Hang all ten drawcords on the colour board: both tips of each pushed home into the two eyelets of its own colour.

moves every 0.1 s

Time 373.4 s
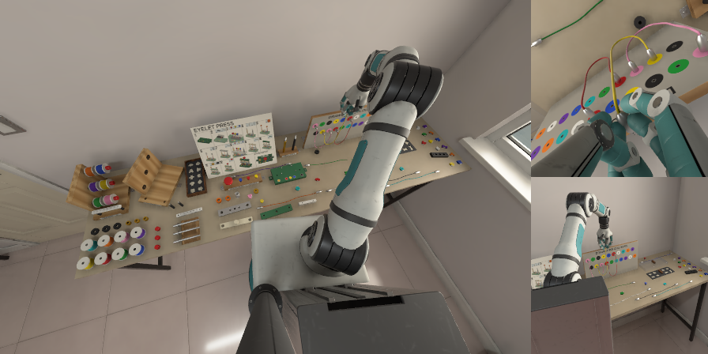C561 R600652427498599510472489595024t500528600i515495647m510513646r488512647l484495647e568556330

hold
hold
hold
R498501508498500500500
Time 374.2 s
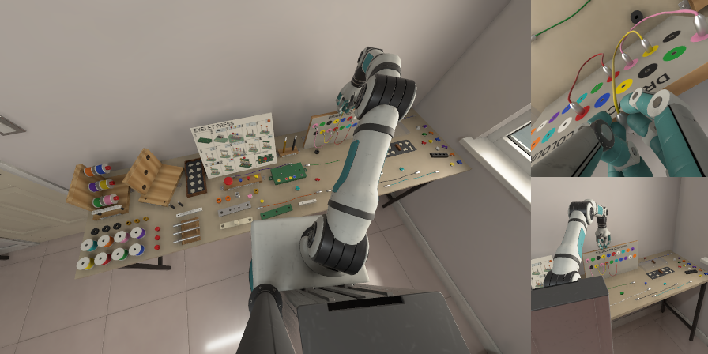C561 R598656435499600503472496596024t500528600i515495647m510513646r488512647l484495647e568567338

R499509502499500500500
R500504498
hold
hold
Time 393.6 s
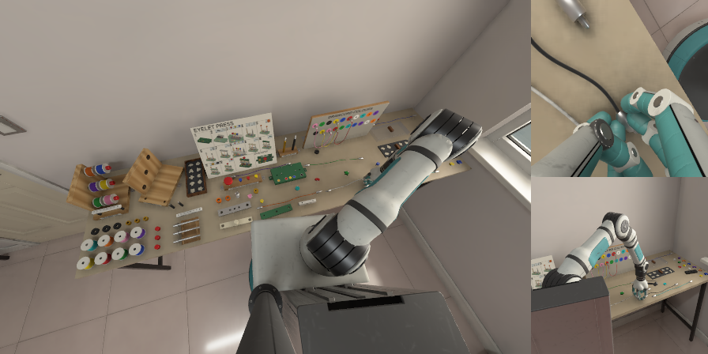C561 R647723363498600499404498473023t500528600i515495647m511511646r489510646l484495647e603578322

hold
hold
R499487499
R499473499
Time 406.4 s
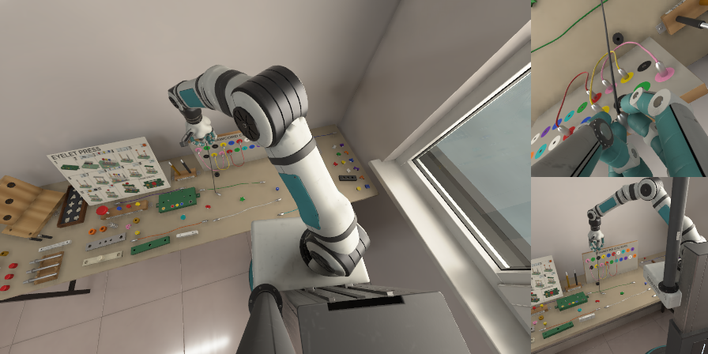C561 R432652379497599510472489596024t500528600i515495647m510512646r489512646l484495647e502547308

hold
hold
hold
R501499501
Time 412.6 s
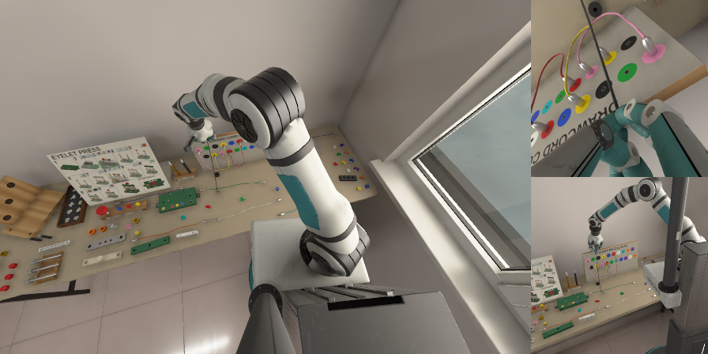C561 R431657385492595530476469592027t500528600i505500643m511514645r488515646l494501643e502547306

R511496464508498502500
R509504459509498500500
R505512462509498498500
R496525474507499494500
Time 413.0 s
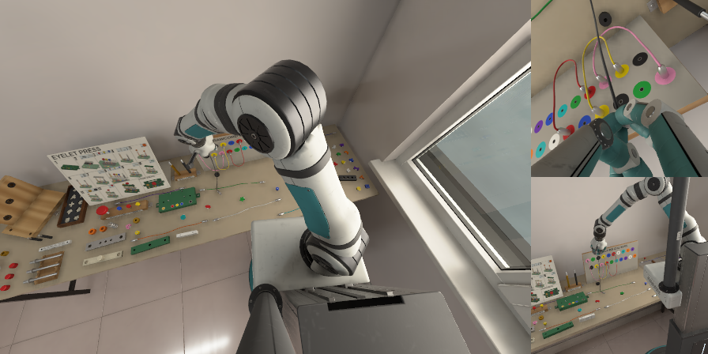C561 R434659370491590542473457586027t500528600i505500643m511514645r488515646l494501643e505540297

R489535487505500491500
R485540494504500489500
R484540497503500488500
R485539498503500489500
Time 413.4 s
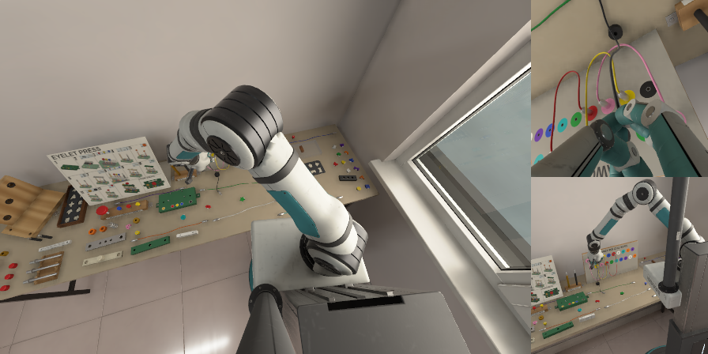C561 R428676367505588548466456583027t500528600i505500643m511514645r488515646l494501643e490551299

R487538501503500490500
R492534510502500494500
R497527517501500497500
R500516519
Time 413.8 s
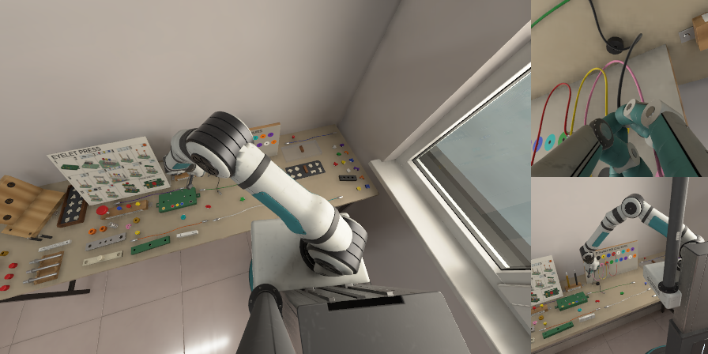C561 R424691371515585551462458582027t500528600i505500643m511514645r488515646l494501643e480566304

R500508516
R500502509
hold
hold
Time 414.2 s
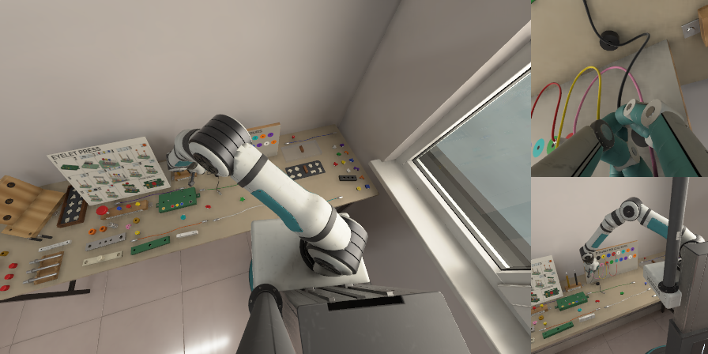C561 R424694375514585551462458582027t500528600i505500643m511514645r488515646l494501643e479569306

hold
hold
hold
hold
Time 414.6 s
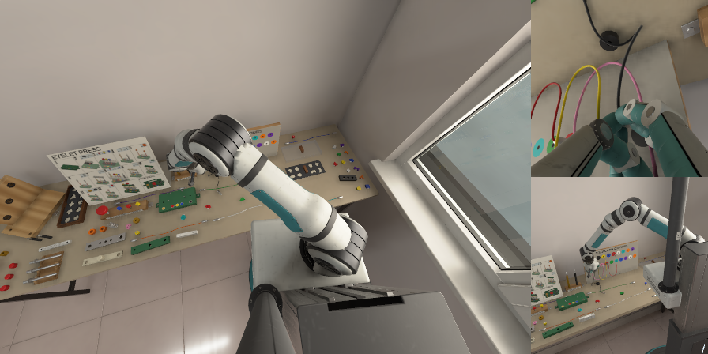C561 R424694375514585551462458582027t500528600i505500643m511514645r488515646l494501643e479569306

hold
hold
hold
hold
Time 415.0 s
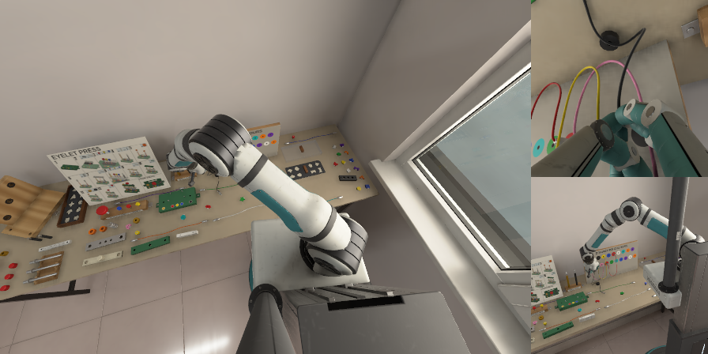C561 R424694375514585551462458582027t500528600i505500643m511514645r488515646l494501643e479569306

hold
hold
hold
hold
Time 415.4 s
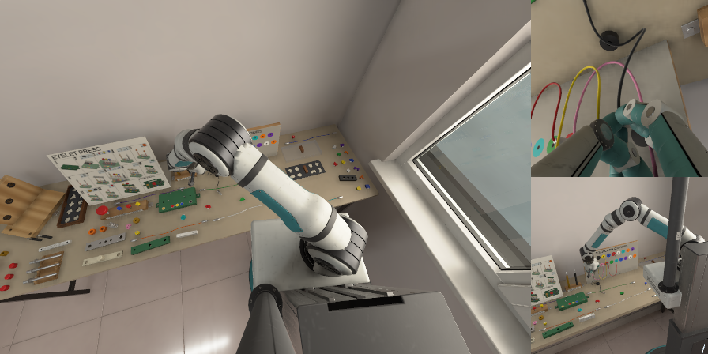C561 R424694375514585551462458582027t500528600i505500643m511514645r488515646l494501643e479569306

hold
R501499500509497503500
R502500500518494505500
R502501499521493506500
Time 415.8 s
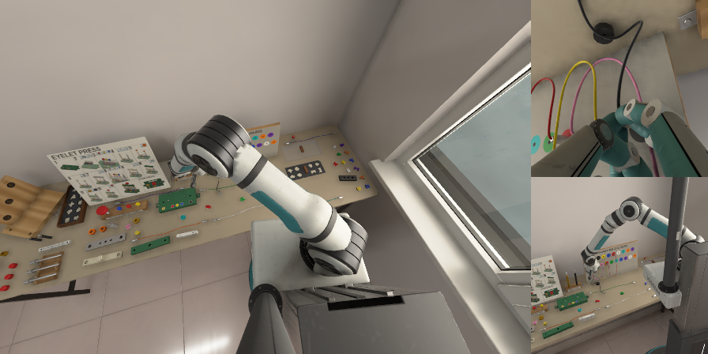C561 R424694376509578562460446574027t500528600i505500643m511514645r488515646l494501643e478568304

R500501500517494505500
R499500501508496503500
R500499503
R500498503
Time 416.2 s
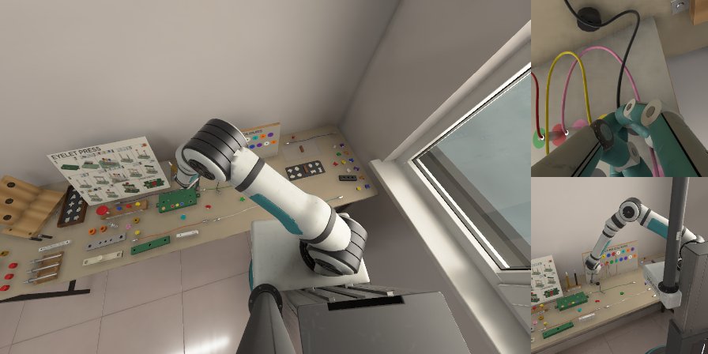C561 R423694377501568573459434563027t500528600i505500643m511514645r488515646l494501643e477569303

R500498503
R500498503
R500498504
R498496505
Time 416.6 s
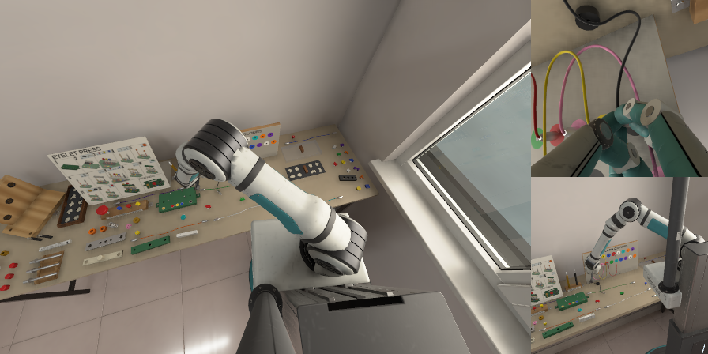C561 R423694378501568573459434563026t500528600i505499643m511513645r488514646l494500643e477570304

R497496506
R498496507499501500500
R499498506498501499500m503507504r499504502
R499498507497501499500m505511505r498507502
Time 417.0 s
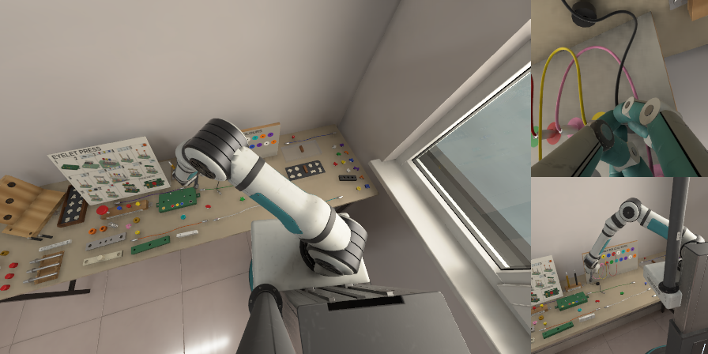C561 R422693379502570572459435564026t500528600i505497644m510513645r489514646l495498644e477570304

R499498507497501500500m506514506r497509503
Rm501503501r499502501
Rm498496498r500498499
Rm497493497r501496499
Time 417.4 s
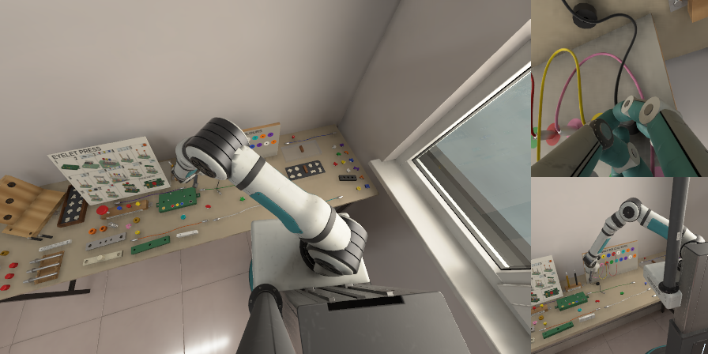C561 R422693380503572570459437566035t500528600i505496644m514522649r487520648l495497644e477570305

Rr501497499
R500499505
hold
hold
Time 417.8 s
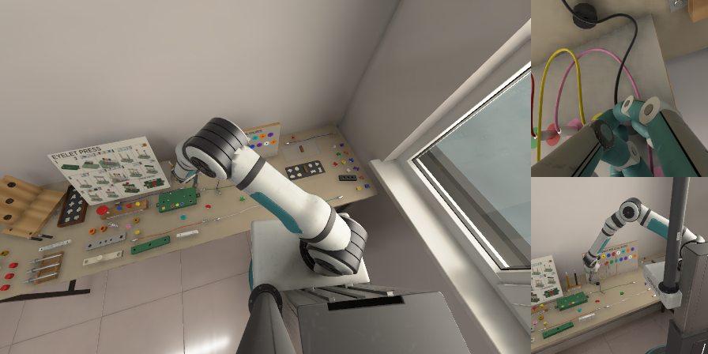C561 R422693380503572570459437566031t500528600i505496644m512517647r488517647l495496644e477570305

hold
hold
Rm504504500r496504500
hold
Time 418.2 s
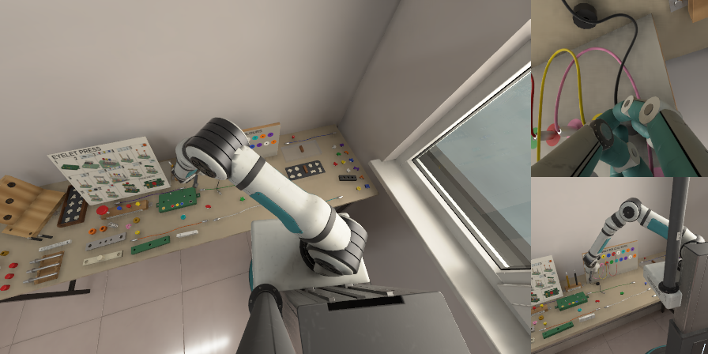C561 R422693380503572570459437566031t500528600i505496644m512518647r487518647l495496644e477570305

Rr497504500
hold
hold
hold
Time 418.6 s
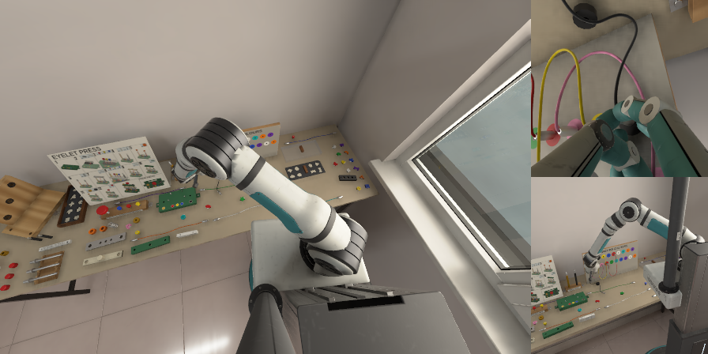C561 R422693380503572570459437566038t500528600i505496644m516521647r484521647l495496644e477570305

hold
hold
hold
hold
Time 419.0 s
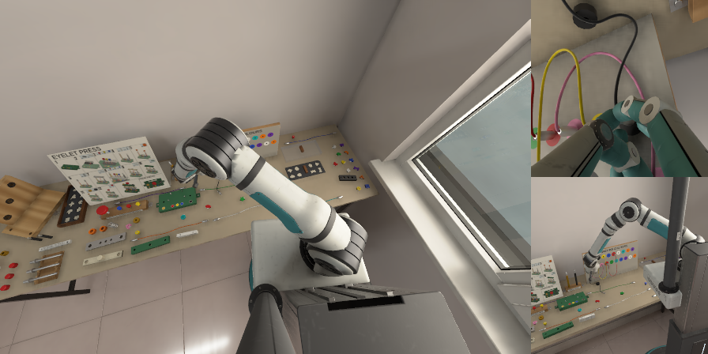C561 R422693380503572570459437566038t500528600i505496644m516521647r484521647l495496644e477570305

R499497507499501500500
R498497509498501499500
R498498510497501499500
R498498510497501500500
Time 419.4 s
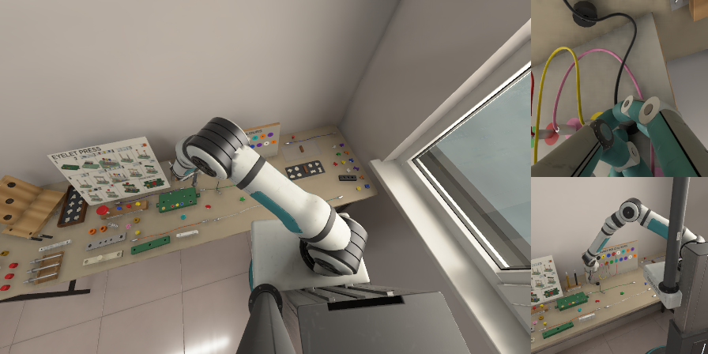C561 R421693381505574567459440569037t500528600i505496644m516520647r484521647l495496644e477570306

R498499511497501500500m500501500
R498500512497501499500r500502500
R499501512497501499500m500503501r500505501
R499502512497501500500m500506502r500508502
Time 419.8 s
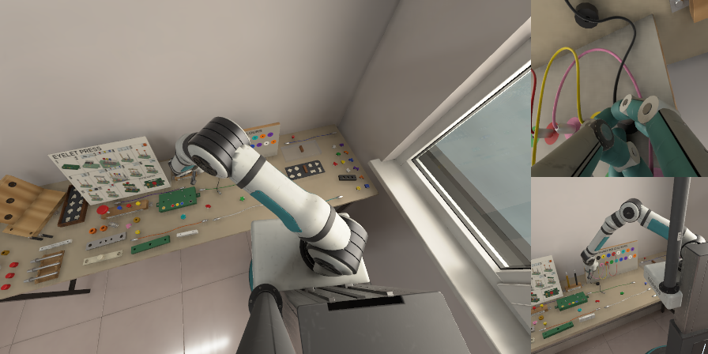C561 R421692382507576564460443572034t500528600i505494644m515518646r485518645l494494644e477571308

R499501512496501500500m501510502r500512503
R498500513496501499500m501513503r500515503
Rm502516503r500518504
Rm502519504r500521504
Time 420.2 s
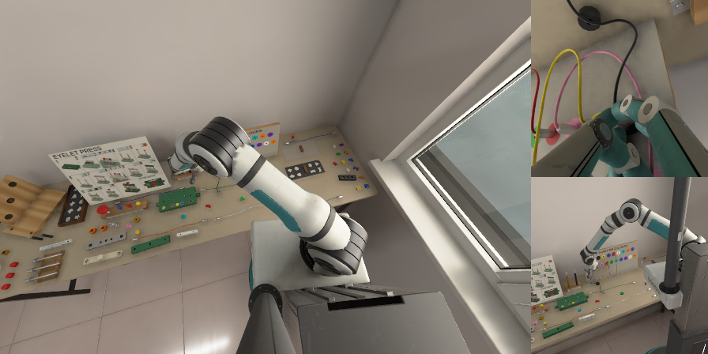C561 R421692383509578562460446574034t500528600i505495644m515518646r485518646l494495644e477571308

hold
hold
hold
hold
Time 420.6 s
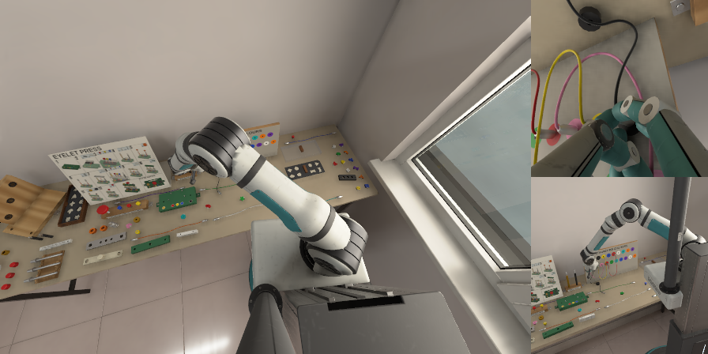C561 R421692382509578562460446574036t500528600i505496644m515520646r484520646l494496644e477571309

R500499506
R502499499
R501498499
R501497501499500500500m500495499r499495498
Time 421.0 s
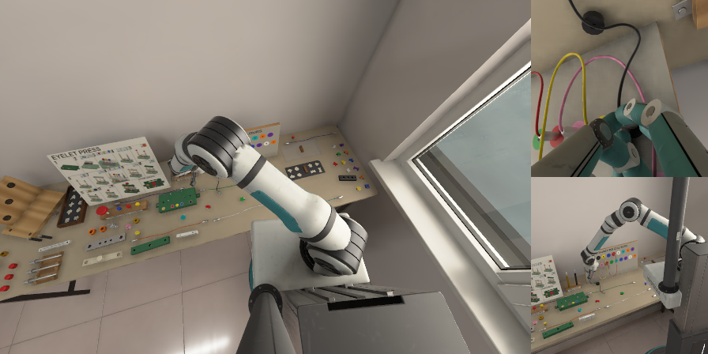C561 R422693379509578562460446574043t500528600i505500643m516526647r485527648l495501643e478570306

Rm500490498r498489497
Rm499487498r497485496
Rm499497499r499493498
Rm499503501r501502501
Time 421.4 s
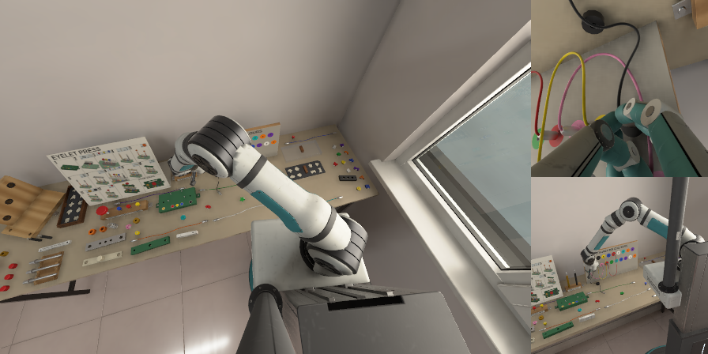C561 R422693379509579561460447574032t500528600i505499644m515516646r482514645l495500643e478570306

Ri510496503m500505501r502507502l490495503
hold
Rm501502500
hold
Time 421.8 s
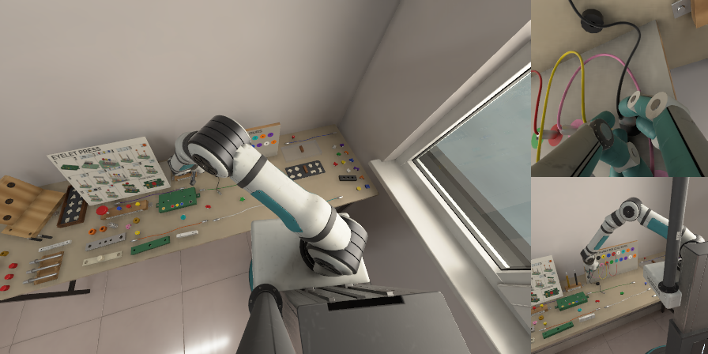C561 R422692380509579561460447574037t500528600i513496646m515521647r485520646l487495646e478570306

hold
hold
hold
hold
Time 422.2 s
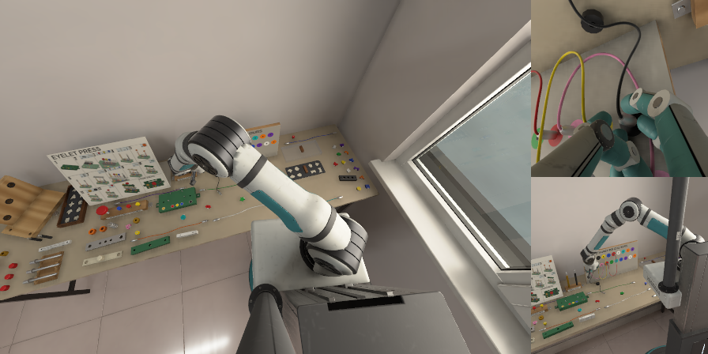C561 R422692380509579561460447574037t500528600i515495647m516521647r485521646l485495646e478570306

hold
hold
hold
hold
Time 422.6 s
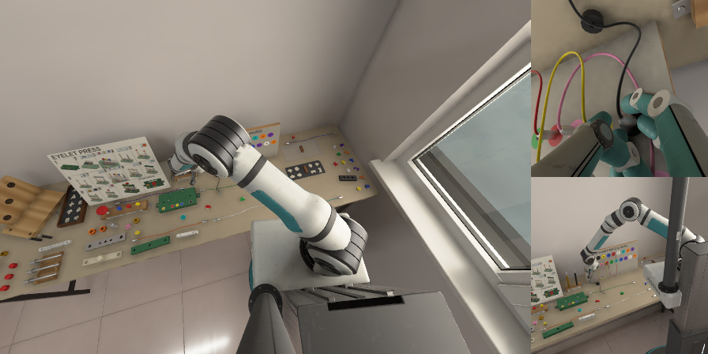C561 R422692380509579561460447574038t500528600i515495647m516521647r485521646l485495646e478570306

hold
hold
hold
R504495490
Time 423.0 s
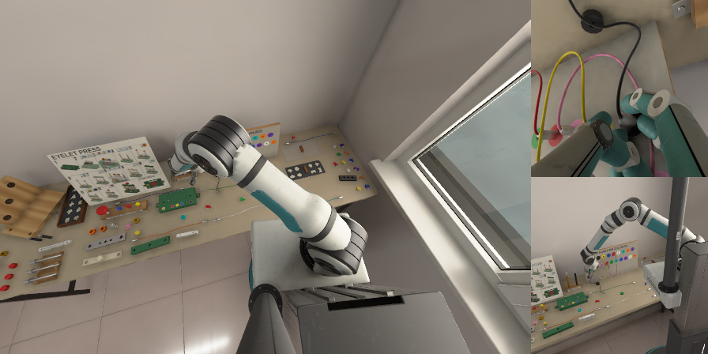C561 R422692380509579561460447574037t500528600i515495647m516521647r485521646l485495646e478570306

R507490480
R509482473499496501500
R511478473498490501500
R511475482496483500500
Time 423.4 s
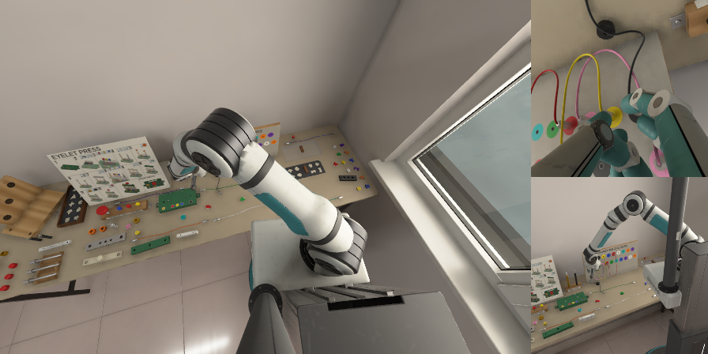C561 R425686370503579561455447572038t500528600i515495647m516521647r485521646l485495646e483559300

R510474492495478500500
R509473498494476500500
R509474499494476499500
R507477499494478499500
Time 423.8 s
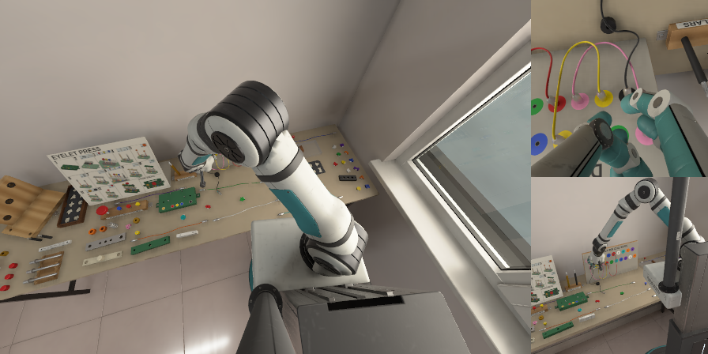C561 R428675368484584552432453556038t500528600i515495647m516521647r485521646l485495646e496546298

R506481499495481499500
R505483499497484499500
R504486499497487499500
R502490499498491499500
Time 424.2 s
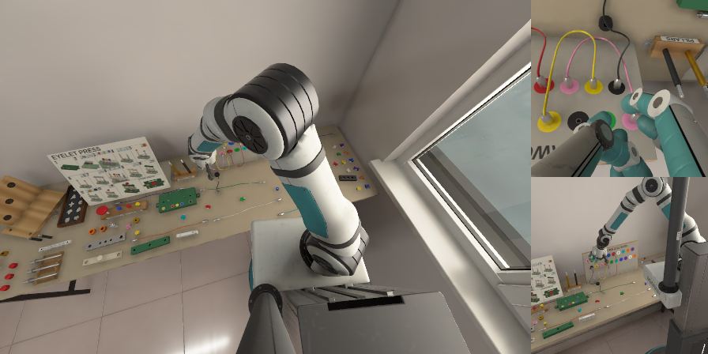C561 R429668367474587541419457540038t500528600i515495647m516521647r485521646l485495646e504541298

hold
hold
hold
hold
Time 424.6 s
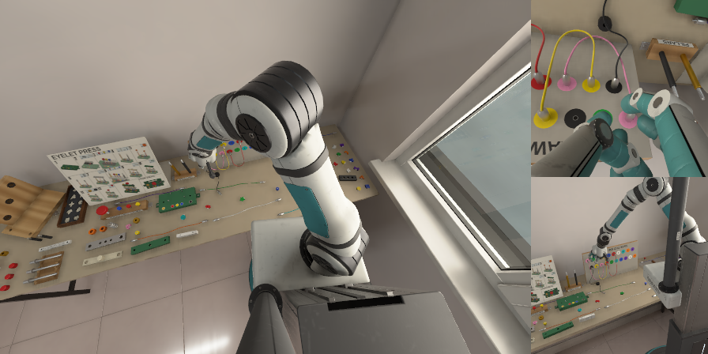C561 R429667367473588540418458538038t500528600i515495647m516521647r485521646l485495646e505541298

B500499500
B502490500
B505475500
B508460500
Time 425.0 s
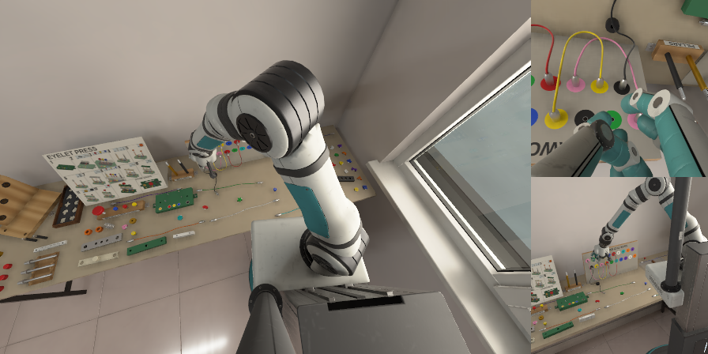C561 R431667367473588540417458538038t500528600i515495647m516521647r485521646l485495646e505540298

R506497501 B509451500
B509450500
B508456500
B506469500
